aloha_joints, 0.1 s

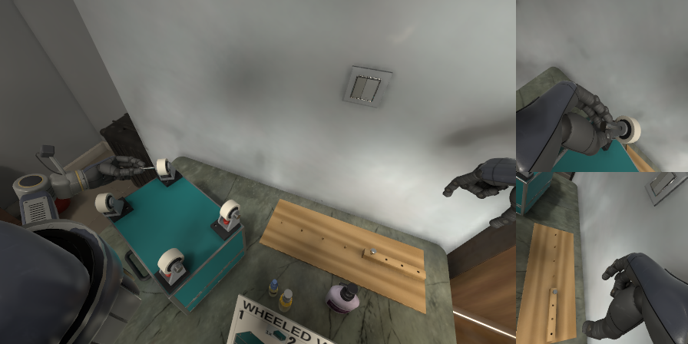R joints 61 75 -58 86 94 -90 -34, 499 -276 361, 0 0 -100, 55 84 0, 48, tips 15 4 124, 15 90 125, 6 44 74, -10 40 66, -21 39 59. L joints 88 45 -36 52 98 -89 7, 419 530 246, 41 -90 -16, -86 -44 26, 6, tips 15 -33 124, 24 -54 125, 5 -55 125, -10 -43 56, -22 -42 51. Torso joints 629. Base. Camera 107 29 740, 63 24 -74, 36 -93 0
[1.539, 0.777, -0.633, 0.909, 1.713, -1.548, 0.126, 0.07, 0.015, -0.033, 0.124, 0.024, -0.054, 0.125, 0.005, -0.055, 0.125, -0.010, -0.043, 0.056, -0.022, -0.042, 0.051, 1.064, 1.315, -1.010, 1.509, 1.640, -1.566, -0.600, 0.50, 0.015, 0.004, 0.124, 0.015, 0.090, 0.125, 0.006, 0.044, 0.074, -0.010, 0.040, 0.066, -0.021, 0.039, 0.059, 0.629, 0.000, 0.000, 0.000]

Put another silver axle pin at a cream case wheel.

[1.538, 0.768, -0.634, 0.925, 1.709, -1.541, 0.135, 0.00, 0.017, -0.050, 0.118, 0.021, -0.045, 0.121, 0.005, -0.045, 0.119, -0.010, -0.043, 0.056, -0.021, -0.041, 0.051, 1.064, 1.315, -1.010, 1.509, 1.640, -1.566, -0.600, 0.50, 0.015, 0.004, 0.124, 0.015, 0.090, 0.125, 0.006, 0.044, 0.074, -0.010, 0.040, 0.067, -0.021, 0.039, 0.059, 0.629, 0.000, 0.000, 0.000]
